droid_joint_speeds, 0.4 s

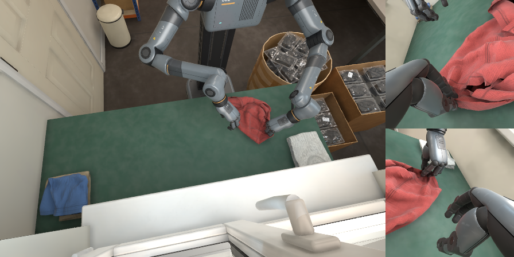R joints 28 51 -38 119 49 -66 18, 547 -114 118, -1 0 -100, 77 63 -1, 40, tips 17 18 124, 26 75 125, 6 75 124, -15 75 121. L joints 46 42 -49 83 87 -61 -46, 605 103 33, 0 0 -100, -18 98 0, 0, tips 16 -37 124, 24 -51 125, 6 -48 125, -13 -48 121. Torso joints 645. Base. Camera 901 -366 974, -37 8 -93, 19 98 1

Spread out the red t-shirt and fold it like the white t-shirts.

[0.00, 0.00, 0.00, 0.00, 0.00, 0.00, 0.00, 0.58, 0.000, 0.000, 0.000, 0.000, 0.000, 0.000, 0.000, 0.000, 0.000, 0.000, 0.000, 0.000, 0.05, 0.03, 0.02, 0.00, -0.14, 0.06, 0.36, 1.00, 0.000, 0.000, 0.000, 0.000, 0.000, 0.000, 0.000, 0.000, 0.000, 0.000, 0.000, 0.000, 0.000, 0.000, 0.000, 0.000]
